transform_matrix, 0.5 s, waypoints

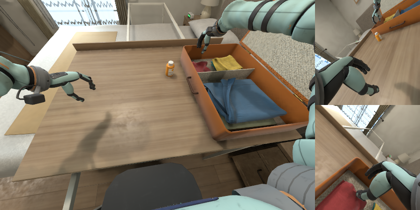R 702 -340 126, 1 7 -100, 100 0 1, 44, tips 13 11 104, 18 68 105, 3 68 105. L 454 200 124, 1 -17 -99, -85 52 -10, 44, tips 12 -11 105, 18 -67 105, 4 -68 105. Base. Head -9 46. Camera 170 -13 430, 54 -10 -84, -15 -99 3
right matrix: 0.004 1.000 0.007 0.702 0.998 -0.005 0.068 -0.340 0.068 0.007 -0.998 0.126; gripper: 0.044; thumb: 0.013 0.011 0.104; index: 0.018 0.068 0.105; middle: 0.003 0.068 0.105
left matrix: -0.532 -0.846 0.012 0.454 -0.835 0.523 -0.170 0.200 0.137 -0.100 -0.985 0.124; gripper: 0.044; thumb: 0.012 -0.011 0.105; index: 0.018 -0.067 0.105; middle: 0.004 -0.068 0.105
base: 0.000 0.000 0.000
head: -0.149 0.798

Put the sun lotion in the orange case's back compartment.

right matrix: 0.064 0.994 0.084 0.675 0.998 -0.066 0.020 -0.226 0.025 0.082 -0.996 0.133; gripper: 0.050; thumb: 0.013 0.007 0.104; index: 0.018 0.071 0.105; middle: 0.003 0.071 0.105
left matrix: -0.533 -0.846 0.012 0.454 -0.835 0.523 -0.171 0.201 0.138 -0.101 -0.985 0.124
